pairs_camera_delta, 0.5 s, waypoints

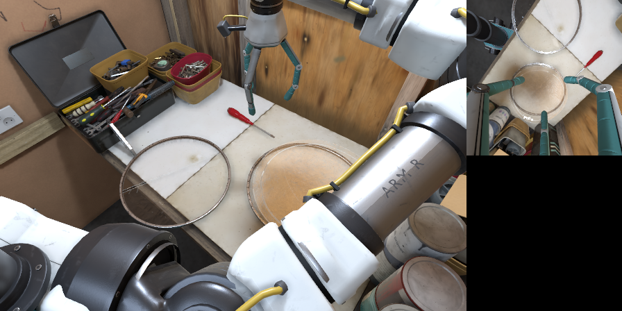R 73 -141 661, 6 64 77, 51 -68 53, 98, tips 0 -55 200, 48 28 200, -48 28 200. Base. Camera 761, -6 -64 -77

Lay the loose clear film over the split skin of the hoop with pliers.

position x=+57 y=+10 z=+3 rotation rx=+1.3 ry=+11.7 rz=+13.7 grip=+2 thumb thumb_x=+0 thumb_y=-1 thumb_z=+0 index index_x=+1 index_y=+1 index_z=+0 middle middle_x=-1 middle_y=+1 middle_z=+0 | base forward=+0 left=+0 turn_left=+0.0
